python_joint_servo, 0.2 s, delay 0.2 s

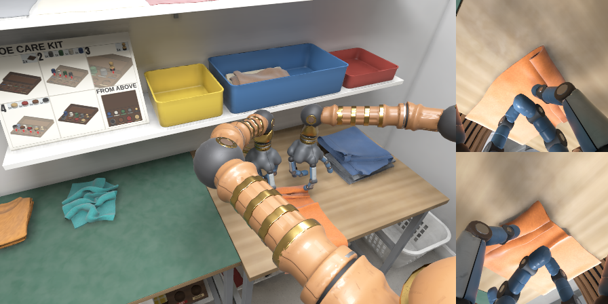R joints 21 84 -100 71 94 -80 -130, 774 -56 91, -11 5 -99, -99 0 11, 67, tips 0 -41 181, 139 0 161, 0 46 179, 21 0 142. L joints 20 91 -113 68 107 -72 -137, 792 96 92, -11 -6 -99, 99 0 -11, 35, tips 0 13 179, 139 0 161, 0 -42 179, 20 0 143. Torso joints 342. Base. Camera 79 498 920, 73 -26 -64, -33 -94 1
right.servo_j([0.359, 1.458, -1.748, 1.232, 1.636, -1.390, -2.273])
right.gripper.move(0.067)
right.move_thumb(0.000, -0.041, 0.181)
right.move_index(0.139, 0.000, 0.161)
right.move_middle(0.000, 0.046, 0.179)
right.move_ring(0.021, 0.000, 0.142)
left.servo_j([0.356, 1.594, -1.965, 1.184, 1.869, -1.249, -2.388])
left.gripper.move(0.035)
left.move_thumb(0.000, 0.013, 0.179)
left.move_index(0.139, 0.000, 0.161)
left.move_middle(0.000, -0.042, 0.179)
left.move_ring(0.020, 0.000, 0.143)
torso.move(0.342)
base.move(0.000, 0.000, 0.000)

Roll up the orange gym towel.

right.gripper.move(0.053)
right.move_thumb(0.000, -0.025, 0.183)
right.move_index(0.139, 0.000, 0.162)
right.move_middle(0.000, 0.047, 0.179)
right.move_ring(0.020, 0.000, 0.143)
left.move_index(0.140, 0.000, 0.161)
left.move_ring(0.021, 0.000, 0.142)
